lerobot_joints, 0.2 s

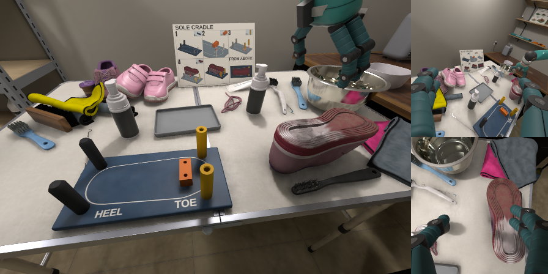R joints 94 61 -81 106 -108 100 53, 498 -277 189, 10 -46 -88, -98 -22 0, 99, tips 0 -59 146, 12 58 147, -12 57 146. L joints 18 49 44 117 -74 75 -107, 446 357 405, 66 -72 -20, -68 -69 25, 126, tips 0 75 145, 12 -74 147, -12 -74 147. Torso joints 446. Base. Head -6 41. Camera 191 -9 294, 75 -8 -66, -10 -99 0
{"right_j1.pos": 94.4, "right_j2.pos": 61.0, "right_j3.pos": -80.9, "right_j4.pos": 105.6, "right_j5.pos": -108.0, "right_j6.pos": 100.4, "right_j7.pos": 52.9, "right_grip.pos": 79, "right_thumb_x.pos": 0.0, "right_thumb_y.pos": -58.7, "right_thumb_z.pos": 145.6, "right_index_x.pos": 11.5, "right_index_y.pos": 57.5, "right_index_z.pos": 147.0, "right_middle_x.pos": -11.5, "right_middle_y.pos": 57.4, "right_middle_z.pos": 146.4, "left_j1.pos": 17.5, "left_j2.pos": 48.5, "left_j3.pos": 44.0, "left_j4.pos": 116.6, "left_j5.pos": -73.8, "left_j6.pos": 74.7, "left_j7.pos": -106.7, "left_grip.pos": 100, "left_thumb_x.pos": 0.0, "left_thumb_y.pos": 75.1, "left_thumb_z.pos": 145.4, "left_index_x.pos": 11.5, "left_index_y.pos": -74.1, "left_index_z.pos": 146.5, "left_middle_x.pos": -11.5, "left_middle_y.pos": -74.1, "left_middle_z.pos": 146.5, "t1.pos": 445.9, "forward.pos": 0.0, "left.pos": 0.0, "turn_left.pos": 0.0, "pan.pos": -6.0, "tilt.pos": 41.3}

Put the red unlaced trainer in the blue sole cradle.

{"right_j1.pos": 94.4, "right_j2.pos": 60.7, "right_j3.pos": -81.0, "right_j4.pos": 105.0, "right_j5.pos": -108.1, "right_j6.pos": 100.2, "right_j7.pos": 52.5, "right_grip.pos": 79, "right_thumb_x.pos": 0.0, "right_thumb_y.pos": -59.3, "right_thumb_z.pos": 145.4, "right_index_x.pos": 11.5, "right_index_y.pos": 58.3, "right_index_z.pos": 146.8, "right_middle_x.pos": -11.5, "right_middle_y.pos": 57.6, "right_middle_z.pos": 146.2, "left_j1.pos": 17.8, "left_j2.pos": 48.6, "left_j3.pos": 43.6, "left_j4.pos": 116.2, "left_j5.pos": -74.1, "left_j6.pos": 74.6, "left_j7.pos": -106.8, "left_grip.pos": 100, "left_thumb_x.pos": 0.0, "left_thumb_y.pos": 75.2, "left_thumb_z.pos": 145.4, "left_index_x.pos": 11.5, "left_index_y.pos": -74.1, "left_index_z.pos": 146.5, "left_middle_x.pos": -11.5, "left_middle_y.pos": -74.1, "left_middle_z.pos": 146.5, "t1.pos": 445.9, "forward.pos": -46.9, "left.pos": 0.0, "turn_left.pos": 0.1, "pan.pos": -6.0, "tilt.pos": 41.3}
